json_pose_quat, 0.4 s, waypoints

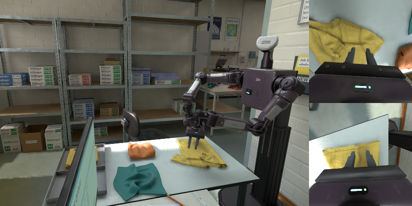R 455 -223 69, -24 4 -97, -95 19 24, 33. L 602 68 101, 13 -4 -99, 94 -30 13, 33. Base. Camera 1134 1093 662, -26 -94 -24, -97 26 2
{"right": {"position": [0.455, -0.223, 0.069], "rotation": [0.078, 0.630, -0.767, -0.093], "gripper": 0.033}, "left": {"position": [0.602, 0.068, 0.101], "rotation": [0.054, 0.806, 0.588, 0.039], "gripper": 0.033}, "base": [0.000, 0.000, 0.000]}

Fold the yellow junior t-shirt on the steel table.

{"right": {"position": [0.552, -0.241, 0.065], "rotation": [-0.001, 0.619, -0.785, 0.001]}, "left": {"position": [0.641, 0.054, 0.089], "rotation": [0.077, 0.861, 0.501, 0.046]}}
